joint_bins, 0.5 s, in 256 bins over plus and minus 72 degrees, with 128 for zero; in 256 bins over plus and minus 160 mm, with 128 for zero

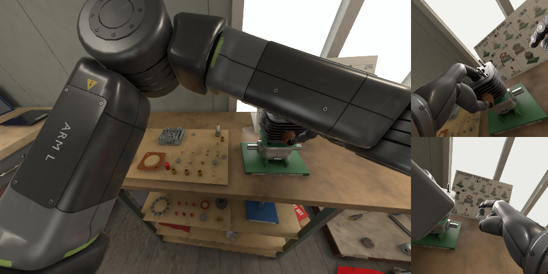R joints -18 117 39 122 -104 25 -111, 529 -193 179, 29 49 -82, 92 9 38, 0, tips 33 78 94, 29 110 121, 5 40 64, -10 38 59, -22 37 55. L joints 139 0 -104 100 68 -103 114, 520 -32 189, 44 21 -88, -81 -33 -48, 50, tips 14 -8 124, 23 -74 125, 9 -73 126, -10 -43 56, -22 -42 50. Torso joints 169. Base. Head 25 30. Camera 170 36 409, 68 37 -64, 41 -91 -8

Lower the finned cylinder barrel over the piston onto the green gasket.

128 128 128 128 128 128 128 0 128 128 128 128 128 128 128 128 128 128 128 128 128 128 128 128 131 128 132 126 130 127 95 128 128 128 128 128 128 128 128 128 128 128 128 128 128 128 128 128 128 128 128 128
